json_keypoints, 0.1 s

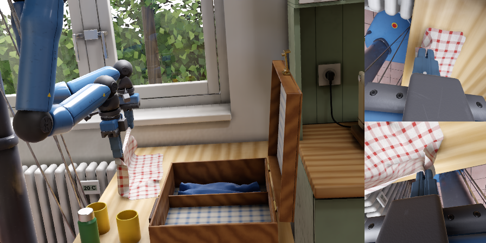R 228 -110 146, 5 0 -100, -59 -81 -3, 3. L 378 194 138, 0 0 -100, 88 -47 0, 2. Base. Camera -165 -1516 659, 39 87 -28, 90 -43 -10
{"right": {"points": [221.6, -110.2, 266.2, 234.3, -100.6, 146.7, 221.0, -118.8, 146.0]}, "left": {"points": [378.0, 193.3, 258.1, 387.8, 188.5, 138.1, 368.4, 198.9, 138.2]}, "base": [0.0, 0.0, 0.000]}

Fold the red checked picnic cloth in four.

{"right": {"points": [218.1, -109.5, 258.0, 227.2, -99.4, 138.1, 216.1, -121.2, 138.0]}, "left": {"points": [370.9, 194.5, 253.0, 380.1, 190.9, 133.0, 362.3, 200.0, 133.0]}}
